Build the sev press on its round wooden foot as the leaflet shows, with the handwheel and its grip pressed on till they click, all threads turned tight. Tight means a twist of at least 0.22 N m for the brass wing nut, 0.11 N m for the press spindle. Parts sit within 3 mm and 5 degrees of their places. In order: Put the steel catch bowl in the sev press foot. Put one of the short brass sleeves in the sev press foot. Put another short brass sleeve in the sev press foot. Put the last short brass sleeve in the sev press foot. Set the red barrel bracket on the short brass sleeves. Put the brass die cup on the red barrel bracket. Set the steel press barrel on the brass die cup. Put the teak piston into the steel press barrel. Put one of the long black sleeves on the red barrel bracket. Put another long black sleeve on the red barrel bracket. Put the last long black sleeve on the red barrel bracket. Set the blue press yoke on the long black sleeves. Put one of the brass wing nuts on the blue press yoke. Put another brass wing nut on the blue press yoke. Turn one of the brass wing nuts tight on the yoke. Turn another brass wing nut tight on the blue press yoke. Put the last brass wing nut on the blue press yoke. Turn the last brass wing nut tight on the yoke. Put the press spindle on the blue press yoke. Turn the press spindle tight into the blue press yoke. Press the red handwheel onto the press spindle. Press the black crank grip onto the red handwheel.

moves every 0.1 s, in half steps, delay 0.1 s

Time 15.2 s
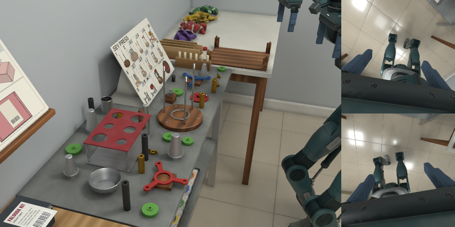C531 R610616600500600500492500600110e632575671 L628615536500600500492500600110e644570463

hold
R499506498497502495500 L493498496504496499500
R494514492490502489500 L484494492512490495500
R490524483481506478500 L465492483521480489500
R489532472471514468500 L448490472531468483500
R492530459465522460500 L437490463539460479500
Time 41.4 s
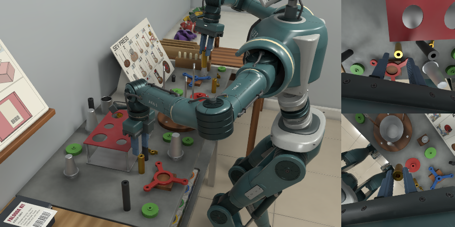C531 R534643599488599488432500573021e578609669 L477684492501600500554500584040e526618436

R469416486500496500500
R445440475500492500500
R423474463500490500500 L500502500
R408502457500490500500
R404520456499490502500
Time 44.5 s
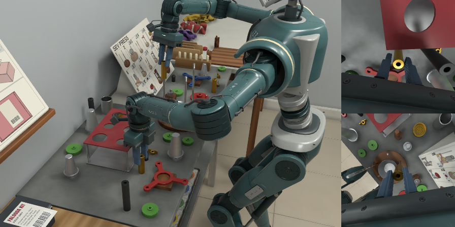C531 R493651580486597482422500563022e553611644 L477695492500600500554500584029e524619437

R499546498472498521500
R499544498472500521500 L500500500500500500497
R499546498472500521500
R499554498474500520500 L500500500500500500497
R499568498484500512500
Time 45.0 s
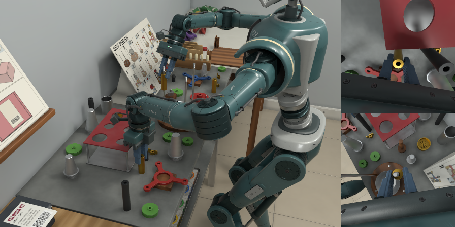C531 R493664579467585458420499560021e563628656 L477695492500600500554500584023e524619437

R498580499e516542502 L500500500500500500497
R500580500498500499507e509534496
R500572500
R500552500
R500530500
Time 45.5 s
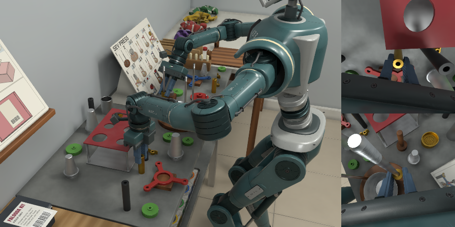C531 R493684579463579451420500560020e568641658 L477695492500600500554500584021e524619437

R502518501
R500514500
hold
R500500500
hold
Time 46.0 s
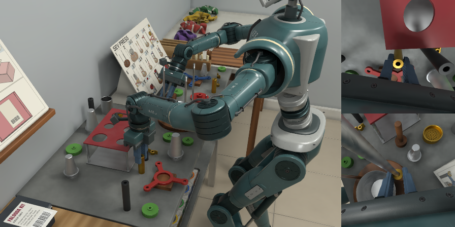C531 R493690579463579451420500560020e569644657 L477695492500600500554500584021e524619437

hold
R500500500502500501512 L500488500500500500493
L500476500
L500464500
R501498502 L498456499
R505490505 L498446499
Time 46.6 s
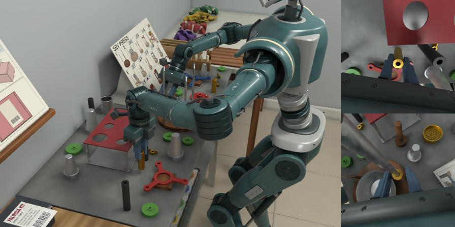C531 R493690579463580452420499560032e569644657 L477689492500600500554500584021e525619436

R509480513500500500508 L500438500
R514468518 L502422501
R517456523 L503404505500502500500
R515452523501502498500 L510400517500512500500
R510456523505502495500 L520406534500522500500
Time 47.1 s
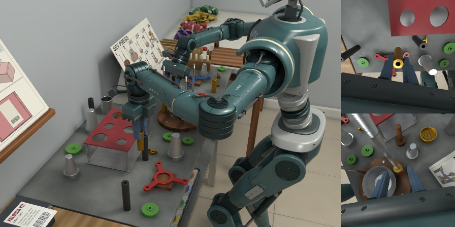C531 R496681584463580452420499561040e572641661 L477667492500600500556500583020e526617435

R515478545511504490500 L531424556500536500500
R523496570518506486500e518466525 L541440573501548498500e457482528
R534504590522508481500e527462530 L546452583499552498500
R543506596524508479500 L550458586500554500500
R556508591524508479500 L550462586500556500500
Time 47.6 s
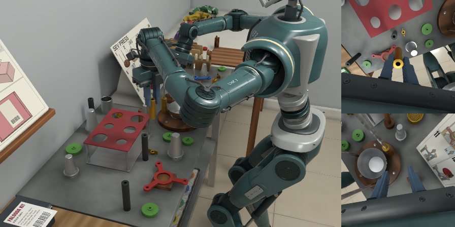C531 R503677601471590467424500565040e576632667 L487649510500600499584501554020e517613442

R567506582522506479500 L548460585500554500500
R578504572522506481500 L549460588502554501500
R590504559519506484500 L550462586502554501500
R596504550517506484500e563482529 L550460586500556500500
R595502548515506483500e562480525 L550460586501556498500e460460589
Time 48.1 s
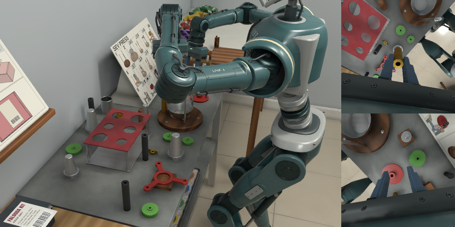C531 R524678621486598486428499570040e589626675 L501639534499600499600501504020e502606459

R595502548514506485500e567480522 L550460586501554498500
R593504545514504485500e566488517 L547464581500552500500e477456587
R581514538512504487500e555496510 L540478568502544501500e489460572
R561522527509504490500 L530494551502532501500e495474550
R533524515506502493500 L516510527500518500500
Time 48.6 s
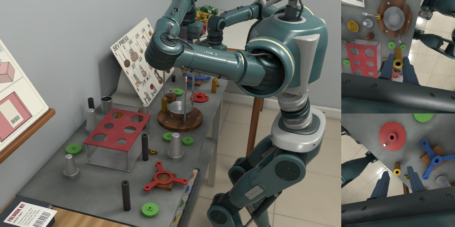C531 R548681633498600499432500573040e607623680 L513630555499600499591500458020e495595483

R513524506 L506520510500506500500
R502516501 L499516502
hold
hold
hold
R500514500 L500508500500500500507
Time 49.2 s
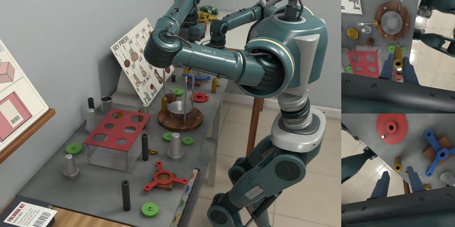C531 R551685634500600501432500573040e610624681 L515633557499600499588500453020e494595487

R500528500 L500516500
R500536500 L500518500
R500540500 L500518500
R500534500 L500520500
R500522500 L500522500500504500500
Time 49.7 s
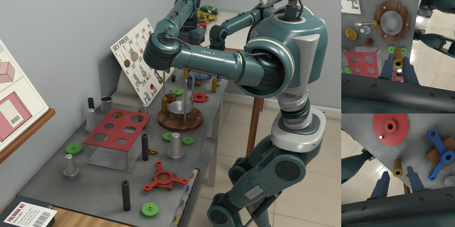C531 R551692635500600501432500573040e610627680 L515637557499600499588500453020e493596487

L500520500500518500500
R500502500500500500497 L500518500500532500500
L500516500500540500500
R500500500500500500497 L500516500500536500500
L500528500498500499500
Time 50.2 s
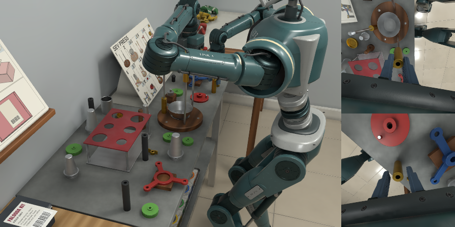C531 R551695634500600501432500573037e610628680 L515642557499600500577500436020e492600487

R498500499500500500497 L500536500501464498500e500508494
L502528501510458494500e503512474
R500500500500500500497 L502530501519470491500e507522458
R500500500 L499534502524486486500
R500500500500500500497 L499534502531496483500
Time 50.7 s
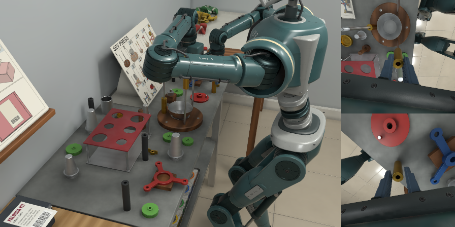C531 R551695634500600501432500573028e610628680 L515650557503600507587501451020e492605482

L501534502534500482500
R500500500500500500497 L501534502533500484500
L501532502533500484500
R502500501500500500497 L501532502534500482500
L501536502531500483500
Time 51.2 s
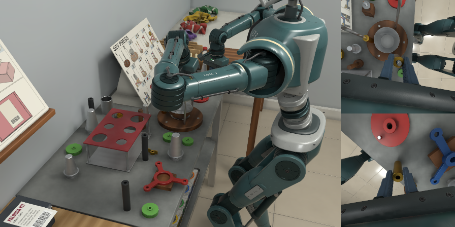C531 R551695634500600501432500573022e610628680 L516660558519591536588500453020e499617464

R500500500500500500497 L501542502529500485500
L499560502519500491500
L500578500
L500580500
L500572500500500500500
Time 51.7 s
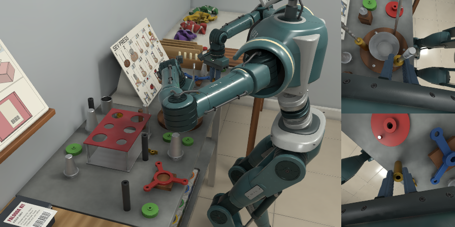C531 R551695634500600501432500573020e610628680 L516675559529579554588500453020e506626454

L500552500e498514506
L500530500e496502507
L500518500
L500512500
L500508500
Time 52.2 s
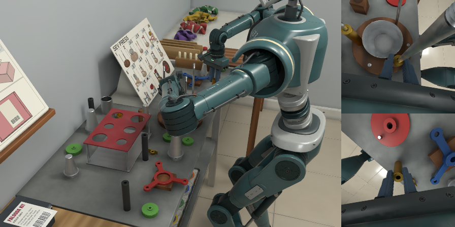C531 R551695634500600501432500573020e610628680 L516688559529579554588500453020e505629456

hold
hold
R500488500500500500493 L500500500500500500512
R500474500
R500464500
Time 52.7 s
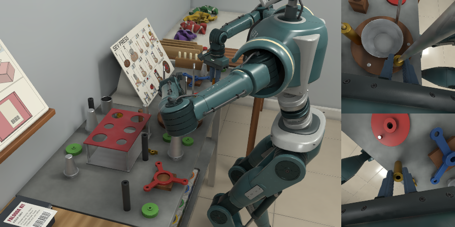C531 R551694634500600500432500573020e610628680 L516689559529579554588500453020e505630456

R500456500500500500504 L501498498
R500446500 L496490493
R498434499 L491478485500500500540
R497418495 L489464480500500500540
R493404486e478460498 L486452476500500500539
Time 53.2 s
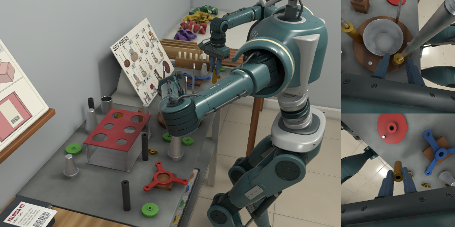C531 R551681634500600500432500573020e610623681 L515687557529579554588500453041e506628454

R480408466 L484446473498496501500
R467418446 L478446467493492502500
R460430432 L462454449488486505500
R456436424e407458467 L446460430483480508500
R455438422 L440462420480478507500
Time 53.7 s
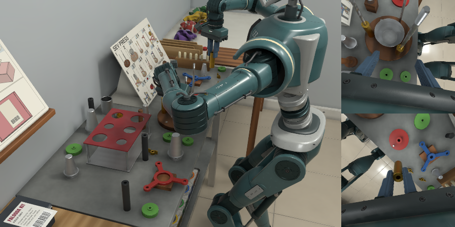C531 R544657623501600501432500573020e595613678 L508673548523583552591500459080e513622446

R455438422 L438460415480476505500
R455438422 L438460413480476505500
R456440424 L444460413478476505500
R456440424498500499500e443438435 L458456408476474504500
R457444429e455434434 L474454404474474504500
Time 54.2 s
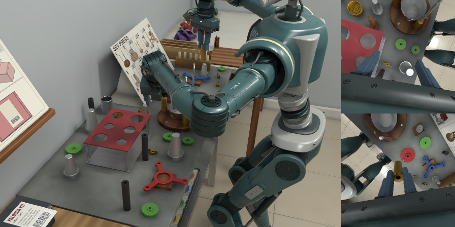C531 R532640601500600501432500574020e571601663 L492662524508592538598500480080e523617437

R464458439e461458442 L493452401475474502500
R474480456e470482457 L508452401473472501500
R486504476 L518452401473472499500
R494518490 L523458405474472497500
R499514498 L524482411476476496500
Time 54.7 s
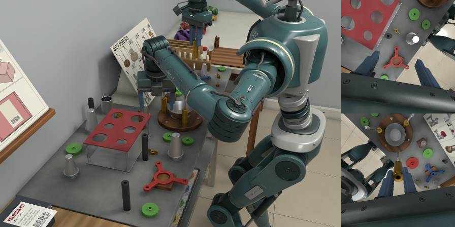C531 R523631587501600501432500574020e562592650 L490648497499599515600500507080e535616431

R500506500 L520514425480480497500
L513554452486486496500e539504485
L506588477492494498500e532504490
L502604492e525496492
L502608499e514496495
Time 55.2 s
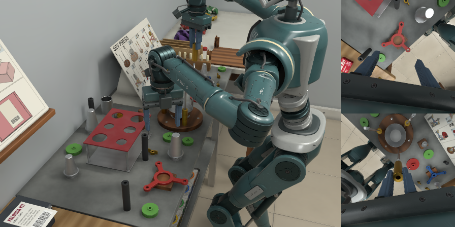C531 R523634587501600500432500574020e561593650 L495657480500600500597500523080e546616427

L500608500
L500606500
L500598500
R500498500 L500586500
L500564500
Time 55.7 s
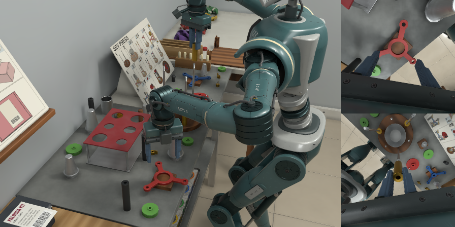C531 R523634587501600500432500574020e561593650 L495686480501600500597500523080e546615427

L499538502
L500516500500498500500
hold
hold
hold
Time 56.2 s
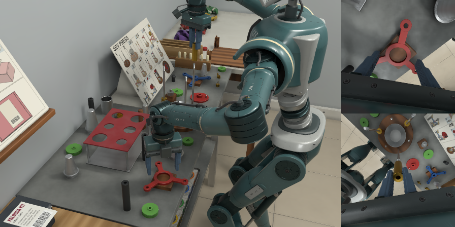C531 R523633587501600500432500574020e561593650 L495696480501600500597499524080e542615428

hold
R500508500500500500507 L499508502
R499516502 L499518502
R499518502 L500526500
R500516500 L500526500
R500520500 L500522500
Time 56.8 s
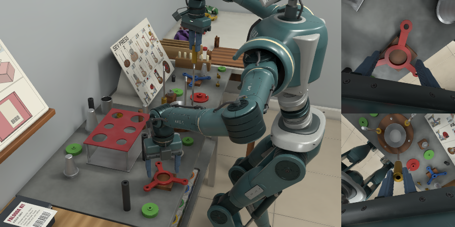C531 R523636587501600500432500574020e561594651 L495699480501600500597499524080e541615429

R500524500502498501500 L500516500
R500522500500482500500 L500508500
R500516500500464500500 L500502500500500500497
R500514500500458500500
R500516500500468500500 L500500500500500500497
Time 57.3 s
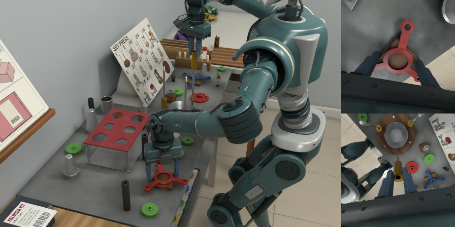C531 R523642587501600501423500563020e560598651 L495703480501600500597499524077e539615429

R500520500500504500500
R500526500499540502500e505500505 L500500500500500500497
R501530498492542506500
R499532498484528514500 L500498500500500500497
R499534498478514521500
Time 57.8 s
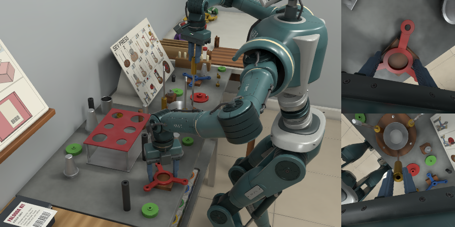C531 R523649587498600499428499570020e561601653 L495703480501600500597499524071e539616429

R499534498475504524500 L500500500500500500497
R499534498474500526500
R499534498474500528500 L500500500500500500497
R499532498474500528500
R499532498474500526500 L500500500500500500497
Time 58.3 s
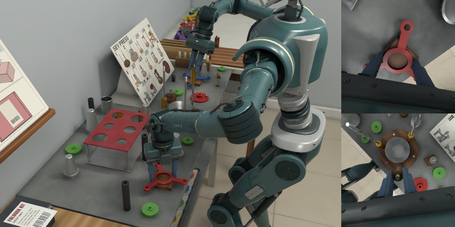C531 R522659586474594477433500574020e572613665 L495703480501600500597499524064e539615429

R499536498475500524500
R499544498477500523500e553552526
R500560500486500515500e536546512
R500576500
R500580500499500502500
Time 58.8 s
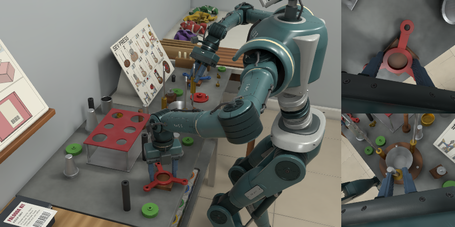C531 R522671586456580459432500574020e585627673 L495703480501600500597499524064e539616429

R500572500
R500552500
R500532500
R500518500
R500514500
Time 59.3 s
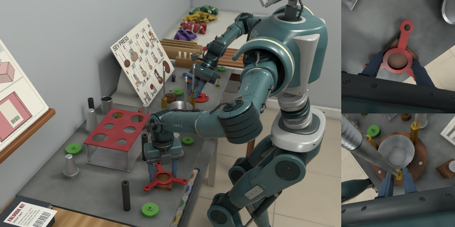C531 R522688586455579459432499574020e587637672 L495703480501600500597499524064e539615429

hold
hold
R500500500500500500512 L500488500500500500490
L500476500500500500490
L500464500500500500490
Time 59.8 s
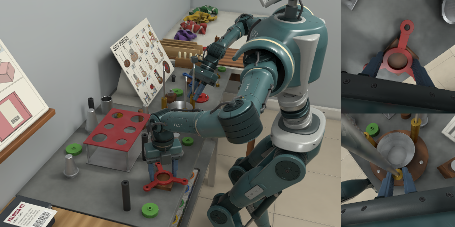C531 R522690586455579459432499573023e588638672 L495702480501600500597499524064e540615429

L500456500
R505492505 L500448500e518502494
R511480511 L500440500e520502495
R518466517 L499422504500502500500e518502494
R522456518 L498408514500504500500e506502500
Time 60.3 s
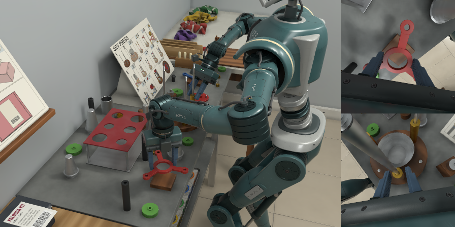C531 R523688587455579459432499574032e589637673 L495689480501600500597499524063e544615427

R518452519502500499500 L493416542500512500500e473506507
R514454524503500495500 L490434570500520500500e439510521
R523466545507500489500 L485448589500524500500
R537482570512500487500 L487458596500526500500
R548488585514500485500 L487462598500528500500
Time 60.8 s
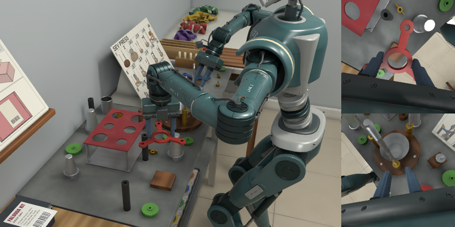C531 R529676595458582462433500574032e596627677 L493669494500600500599500510063e534616431

R550488592517500484500 L486464600500528500500
R549486596517498482500 L486464600500528500500
R545486597517498482500 L487464598502528501500
R534488600517500484500e555476502 L495462598502528501500
R522488603517500482500 L503462598500530500500
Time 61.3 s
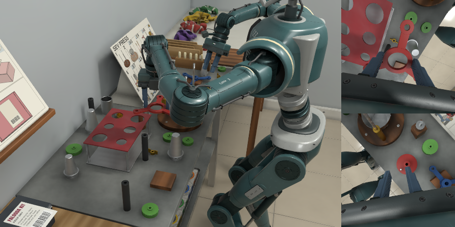C531 R542672620472592474432500573032e617620681 L489659521500600499599499483063e509616450

R507486605515500481500 L516460595500532500500
R495486606515500483500 L529458593502532501500
R488486607514502485500 L539458587502530501500e464476581
R485486604516502486500 L546460585500530500500e470470589
R483486603517500484500 L550460584500532500500e478458589
